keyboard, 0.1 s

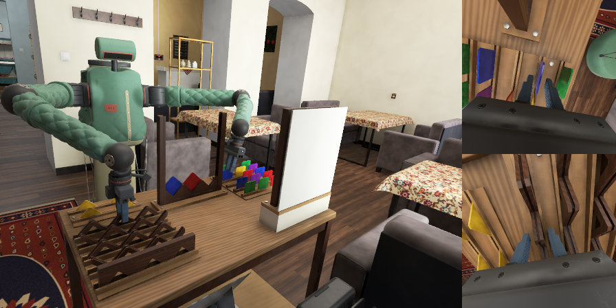R -326 508 821, 0 100 0, 63 0 -78, 36. L 29 485 1272, -18 97 -14, -63 0 78, 24. Base. Camera 554, 2 31 95, 100 -8 0

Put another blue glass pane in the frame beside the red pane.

L> f3
